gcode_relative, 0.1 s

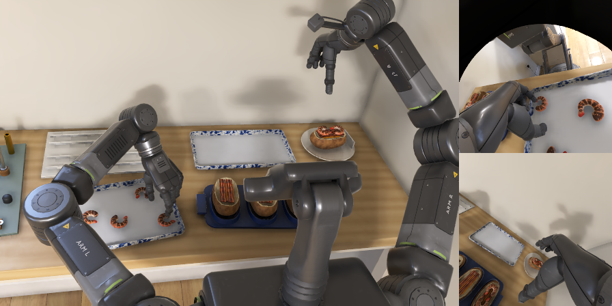R 561 -202 1226, 0 0 -100, 100 0 0, 96, tips 15 -12 123, 21 106 124, 4 106 125, -13 107 122, -28 104 102. L 487 179 903, 0 0 -100, 84 55 0, 33, tips 15 -14 124, 15 -80 125, 6 -43 74, -10 -41 66, -21 -39 60. Base. Camera -295 252 1732, 74 -22 -63, -20 -97 11

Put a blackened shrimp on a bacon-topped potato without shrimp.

T2 G91 G1 X-7.6 Y-4.2 Z3.7
